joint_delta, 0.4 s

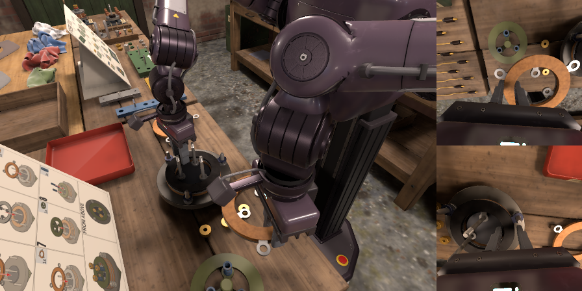R joints 118 20 -124 104 -61 20 -19, 462 -74 66, 0 1 -100, 19 -98 -1, 32. L joints 139 55 -130 121 -78 23 -42, 411 258 150, 0 0 -100, -20 -98 0, 22. Torso joints 692. Base. Camera 574 424 537, -30 -68 -66, -90 44 -5

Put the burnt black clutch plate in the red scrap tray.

R499497500497499502501468 L502504501498500505496479 B500500500
